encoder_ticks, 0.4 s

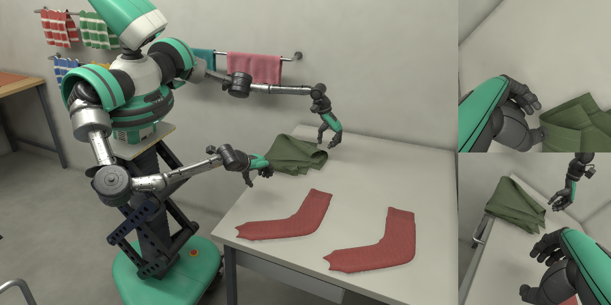R joints 52 34 -62 97 80 -47 -32, 470 35 292, 7 25 -97, 23 94 26, 45, tips 15 17 124, 21 77 125, 4 77 125, -13 77 122, -28 79 109. L joints 58 39 -35 54 48 -72 2, 617 410 278, -26 0 -97, -97 -5 26, 26, tips 15 -26 125, 21 -67 126, 4 -67 125, -13 -68 122, -27 -69 109. Torso joints 292. Base. Camera 876 -881 976, -42 76 -50, 88 47 -4
2635,2434,1341,3153,2959,1508,1688,45,15,17,124,21,77,125,4,77,125,-13,77,122,-28,79,109,2703,2490,1652,2659,2599,1224,2070,26,15,-26,125,21,-67,126,4,-67,125,-13,-68,122,-27,-69,109,292,0,0,2048

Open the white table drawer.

2635,2434,1341,3153,2959,1508,1688,45,15,17,124,21,77,125,4,77,125,-13,78,122,-27,79,109,2662,2531,1672,2766,2585,1224,2153,36,15,-21,124,21,-73,125,4,-73,126,-13,-74,122,-27,-75,109,292,0,0,2048
